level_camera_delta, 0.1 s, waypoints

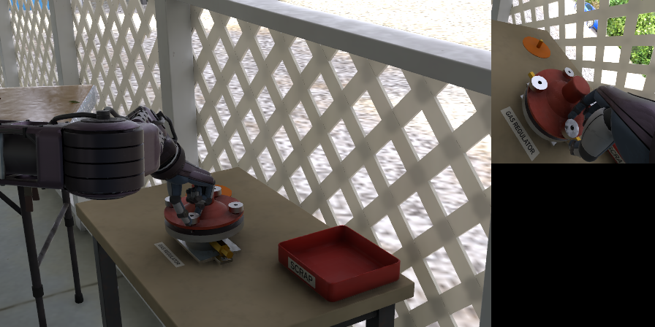R -108 528 1121, 0 100 0, 70 0 72, 12, tips -2 23 101, 15 58 104, 5 37 54, -8 36 47, -18 35 43. Base. Camera 613, -1 36 93, 100 3 0

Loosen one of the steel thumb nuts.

R500500500500501500510t514494504i498506500m500500507r500498506l500498504 B500500500
